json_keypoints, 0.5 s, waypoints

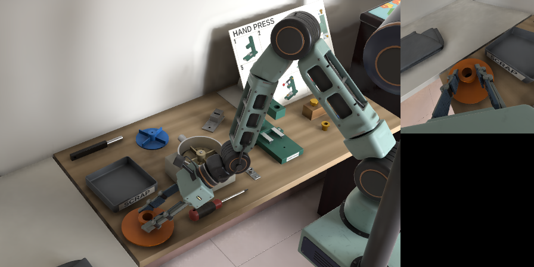R 427 373 824, 33 72 -62, 91 -41 0, 46. Base. Camera -466 935 1949, 61 -49 -63, -61 -79 3
{"arm": {"points": [387.3, 286.8, 897.6, 396.6, 386.3, 823.5, 456.4, 359.1, 823.6]}, "base": [0.0, 0.0, 0.000]}

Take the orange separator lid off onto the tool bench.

{"arm": {"points": [387.4, 287.0, 894.3, 400.6, 384.1, 819.5, 452.1, 360.7, 819.6]}, "base": [-0.1, -0.2, 0.000]}
